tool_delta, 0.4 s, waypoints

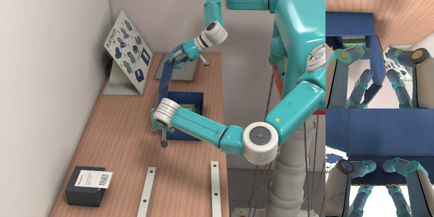R 10 775 1418, -79 61 8, -50 -56 -66, 18, tips 0 -16 122, 15 0 122, 0 15 122, -15 0 123. L -39 850 1119, -12 70 71, -73 43 -54, 34, tips 0 24 123, 23 0 123, 0 -23 123, -24 0 123. Base. Camera 1928, -2 58 82, 100 4 0

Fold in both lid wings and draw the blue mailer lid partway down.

R464466461476537470515t500493501i508500501m500508501r491500501 L500500500500500500501t500500501i500500500m500500500r500500500
